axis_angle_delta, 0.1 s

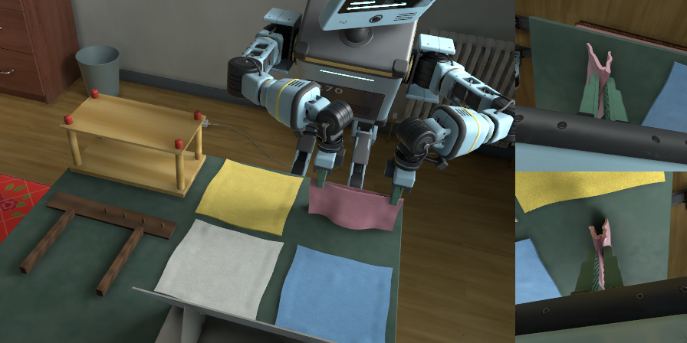R 564 3 110, 0 -1 -100, -100 0 0, 8. L 563 202 109, 0 0 -100, 100 0 0, 8. Base. Camera 1588 49 981, -75 -16 -65, -27 96 7

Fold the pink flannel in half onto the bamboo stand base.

right position: -0.7 0.0 2.3; rotation: -0.58 0.80 -0.15 0.1; gripper: 0.7
left position: -0.7 0.0 2.3; rotation: -0.46 0.89 0.00 0.5; gripper: 0.6
base: 0.0 0.0 0.0
